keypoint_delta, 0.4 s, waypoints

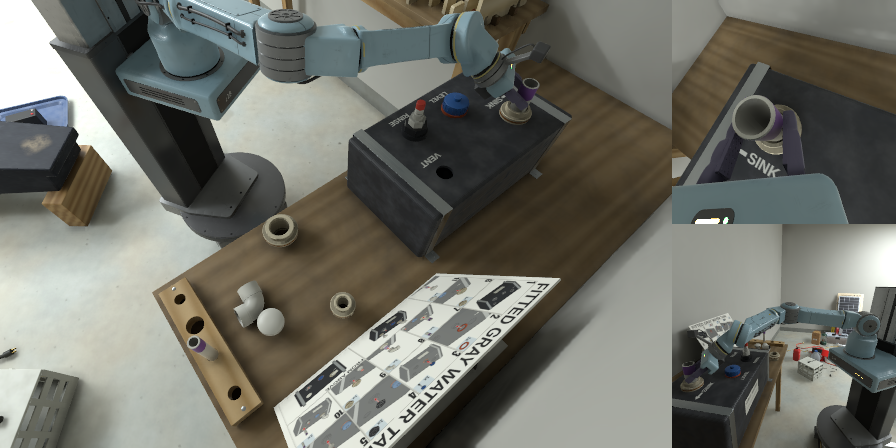R 383 512 601, 79 57 -24, -29 0 -96, 44. Camera 729, 0 86 51, 100 1 0

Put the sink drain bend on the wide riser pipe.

R497489497503497498502497498
